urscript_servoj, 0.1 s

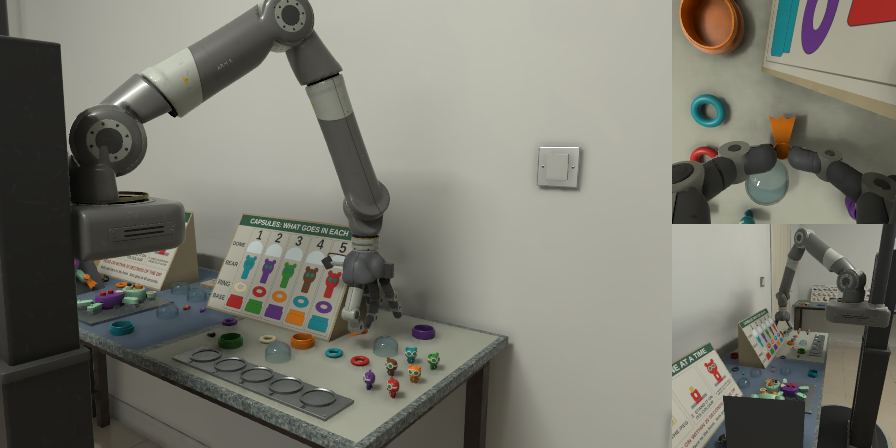R joints 24 48 -1 110 -4 25 -46, 512 -208 39, 0 0 -100, 97 23 0, 9, tips 0 -19 158, 30 116 164, 0 14 160, -30 117 164. Torso joints 854. Base. Camera -376 -929 441, 73 67 -15, 67 -74 1
servoj([0.4173, 0.8455, -0.0166, 1.9194, -0.0771, 0.4327, -0.7987])
rq_move(239)
set_thumb([0.000, -0.019, 0.158])
set_index([0.030, 0.116, 0.164])
set_middle([0.000, 0.014, 0.160])
set_ring([-0.030, 0.117, 0.164])
set_torso([0.854])
set_base([0.000, 0.000, 0.0000])

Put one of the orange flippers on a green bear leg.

servoj([0.4164, 0.8390, -0.0172, 1.9192, -0.0800, 0.4426, -0.8006])
rq_move(245)
set_thumb([0.000, -0.017, 0.157])
set_index([0.030, 0.115, 0.164])
set_middle([0.000, 0.011, 0.159])
set_ring([-0.030, 0.115, 0.164])
set_base([0.000, 0.000, 0.0002])
